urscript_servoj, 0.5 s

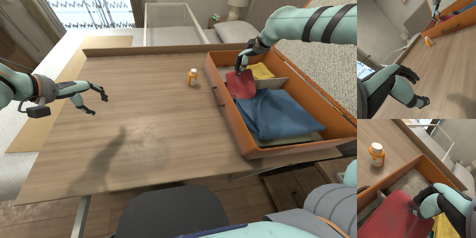R joints 119 75 -119 79 132 -62 37, 597 -360 99, -29 7 -95, 96 0 -29, 0, tips 14 34 103, 18 46 105, 4 48 104. L joints 79 95 -61 132 99 -51 48, 454 200 124, 1 -17 -99, -85 52 -10, 44, tips 12 -11 105, 18 -67 105, 4 -68 105. Torso joints 191. Base. Head -9 46. Camera 170 -12 429, 54 -10 -84, -15 -99 3
servoj([2.0724, 1.3145, -2.0811, 1.3852, 2.3047, -1.0779, 0.6383]) # right
rq_move(255) # right
set_thumb([0.014, 0.034, 0.103]) # right
set_index([0.018, 0.046, 0.105]) # right
set_middle([0.004, 0.048, 0.104]) # right
servoj([1.3731, 1.6612, -1.0596, 2.3008, 1.7285, -0.8822, 0.8293]) # left
rq_move(116) # left
set_thumb([0.012, -0.011, 0.105]) # left
set_index([0.018, -0.067, 0.105]) # left
set_middle([0.004, -0.068, 0.105]) # left
set_torso([0.191])
set_base([0.000, 0.000, 0.0000])
set_head([-0.1494, 0.7980])

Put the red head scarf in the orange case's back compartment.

servoj([1.9234, 1.1651, -2.0156, 1.1456, 2.3852, -1.0767, 0.5278]) # right
set_thumb([0.014, 0.044, 0.099]) # right
set_index([0.017, 0.038, 0.101]) # right
set_middle([0.004, 0.046, 0.103]) # right
servoj([1.3727, 1.6621, -1.0594, 2.3014, 1.7292, -0.8811, 0.8284]) # left
set_base([0.000, 0.000, 0.0002])
